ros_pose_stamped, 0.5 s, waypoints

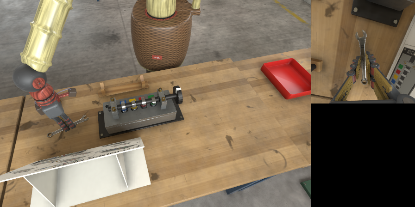R 720 -309 51, 1 -1 -100, 78 63 0, 13. Base. Camera 1026 107 705, -57 -8 -82, -14 99 -1
pose: {position: {x: 0.7204, y: -0.3086, z: 0.0506}, orientation: {x: 0.429, y: 0.903, z: -0.001, w: 0.004}}
gripper: {position: 0.0132}
base: {forward: 0.0000, left: 0.0000, turn_left: 0.000}

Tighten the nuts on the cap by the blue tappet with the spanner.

pose: {position: {x: 0.7338, y: -0.2236, z: 0.1621}, orientation: {x: 0.365, y: 0.931, z: 0.001, w: 0.004}}
gripper: {position: 0.0000}
